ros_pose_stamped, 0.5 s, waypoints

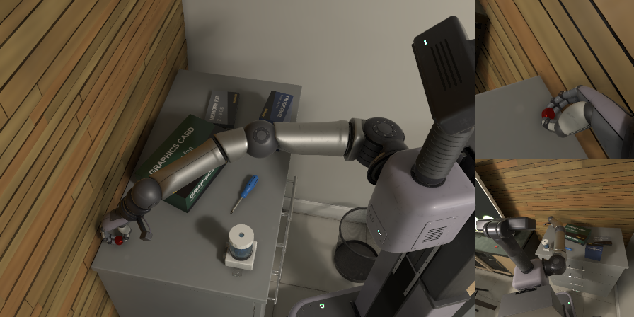R 723 -185 18, 0 0 -100, 98 -18 0, 15, tips 13 26 104, 20 53 105, 6 53 105, -8 34 53. Base. Camera 569 466 1048, -15 -63 -76, -97 23 1
pose: {position: {x: 0.7235, y: -0.1848, z: 0.0181}, orientation: {x: -0.769, y: -0.639, z: -0.001, w: 0.002}}
gripper: {position: 0.0146}
thumb: {thumb_x: 0.0132, thumb_y: 0.0259, thumb_z: 0.1038}
index: {index_x: 0.0203, index_y: 0.0534, index_z: 0.1051}
middle: {middle_x: 0.0057, middle_y: 0.0529, middle_z: 0.1049}
ring: {ring_x: -0.0082, ring_y: 0.0342, ring_z: 0.0525}
base: {forward: 0.0000, left: 0.0000, turn_left: 0.000}

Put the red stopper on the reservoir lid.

pose: {position: {x: 0.7235, y: -0.1841, z: 0.0410}, orientation: {x: -0.766, y: -0.642, z: -0.003, w: -0.001}}
gripper: {position: 0.0002}
thumb: {thumb_x: 0.0149, thumb_y: 0.0428, thumb_z: 0.0980}
index: {index_x: 0.0189, index_y: 0.0452, index_z: 0.1027}
middle: {middle_x: 0.0053, middle_y: 0.0446, middle_z: 0.1017}
ring: {ring_x: -0.0082, ring_y: 0.0342, ring_z: 0.0486}
